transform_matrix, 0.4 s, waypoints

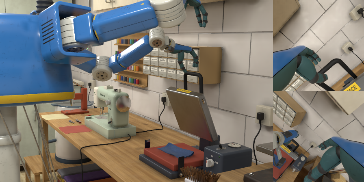R 598 -180 1416, 0 0 -100, 100 0 0, 96, tips 15 -12 123, 21 106 124, 4 106 125. L 714 -32 1224, 42 1 -91, -91 0 -42, 47, tips 15 -16 124, 21 -78 125, 4 -78 125. Camera -275 -1355 1346, 47 87 -14, 88 -47 2
right matrix: 0.000 1.000 -0.002 0.598 1.000 0.000 0.000 -0.180 0.000 -0.002 -1.000 1.416; gripper: 0.096; thumb: 0.015 -0.012 0.123; index: 0.021 0.106 0.124; middle: 0.004 0.106 0.125
left matrix: 0.004 -0.909 0.416 0.714 -1.000 -0.002 0.006 -0.032 -0.004 -0.416 -0.909 1.224; gripper: 0.047; thumb: 0.015 -0.016 0.124; index: 0.021 -0.078 0.125; middle: 0.004 -0.078 0.125

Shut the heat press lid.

right matrix: 0.000 1.000 -0.001 0.596 1.000 0.000 -0.001 -0.179 -0.001 -0.001 -1.000 1.417
left matrix: 0.004 -0.907 0.421 0.731 -1.000 -0.003 0.004 -0.033 -0.002 -0.421 -0.907 1.190; gripper: 0.034; thumb: 0.015 -0.024 0.124; index: 0.021 -0.071 0.125; middle: 0.004 -0.071 0.125
